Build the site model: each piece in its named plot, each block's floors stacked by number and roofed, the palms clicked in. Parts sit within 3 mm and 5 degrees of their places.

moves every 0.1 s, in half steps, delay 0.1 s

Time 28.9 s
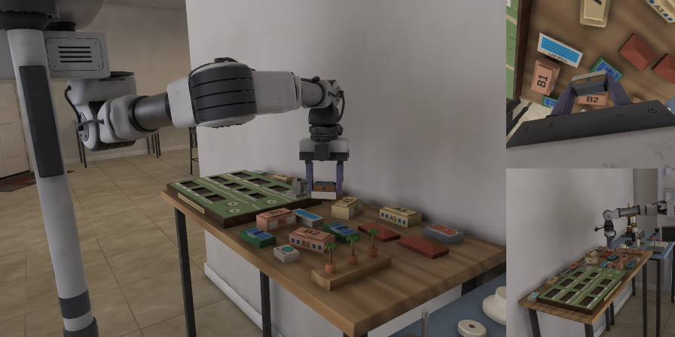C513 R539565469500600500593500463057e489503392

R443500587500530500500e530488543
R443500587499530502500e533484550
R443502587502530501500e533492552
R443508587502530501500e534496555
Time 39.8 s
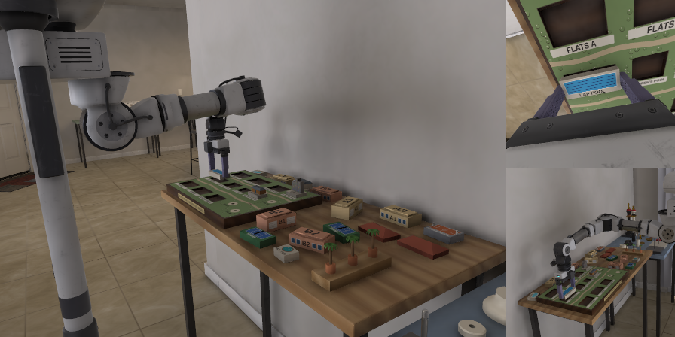C513 R465577586500600500550500414099e496506501

R498502499
R498506499
R500510500
R500512500
R500514500
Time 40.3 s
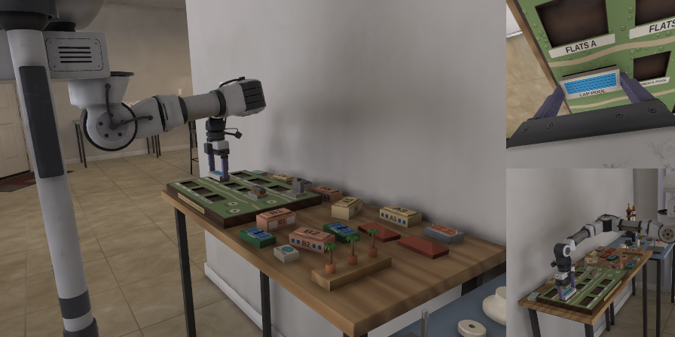C513 R465579586499600500551500414099e496507501

R500514500
R500512500
R500510500
hold
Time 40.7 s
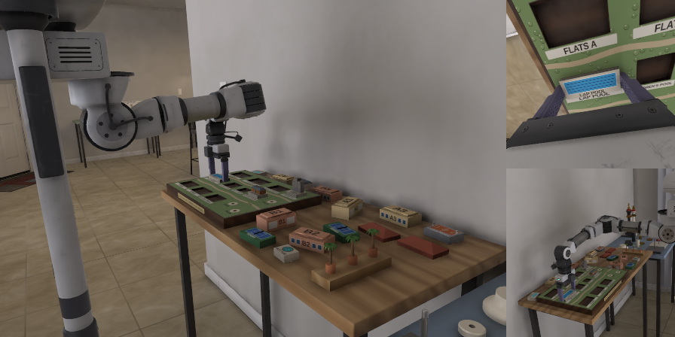C513 R465582586500600500551500414099e496509501

R500504500499500502500
hold
R500504500500500500500
hold
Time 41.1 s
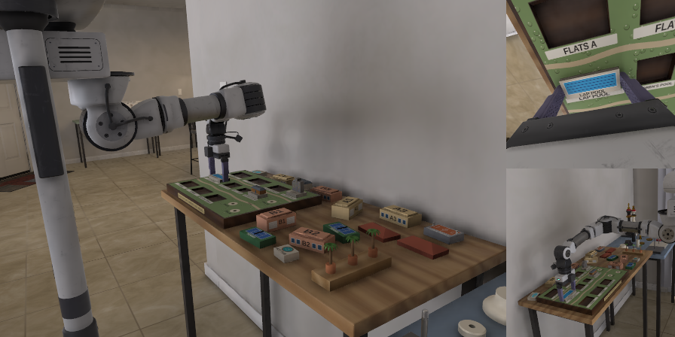C513 R465582586499600500551501414099e496509501

hold
R500506500500500500510
hold
hold
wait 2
